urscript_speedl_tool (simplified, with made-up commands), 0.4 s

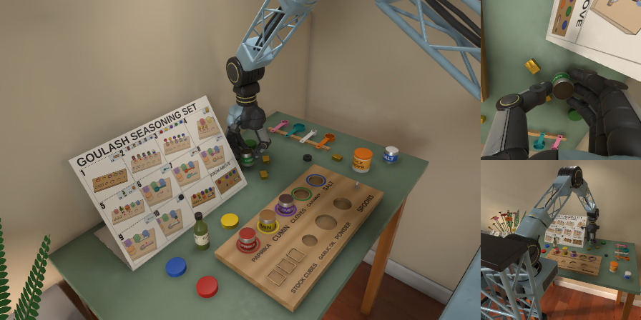R -5 620 924, -1 100 0, -90 -1 44, 36, tips 0 -26 174, 30 23 176, 0 33 179, -30 23 176. Camera 686, -3 58 82, 100 5 0

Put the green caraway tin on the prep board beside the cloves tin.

speedl(in_tool([0.060, -0.201, -0.055, -0.01, 0.01, -0.01]), a=5)
rq_move(218)
set_thumb([0.000, -0.019, 0.007])
set_index([0.000, 0.008, 0.003])
set_middle([0.000, 0.012, 0.004])
set_ring([0.000, 0.008, 0.003])
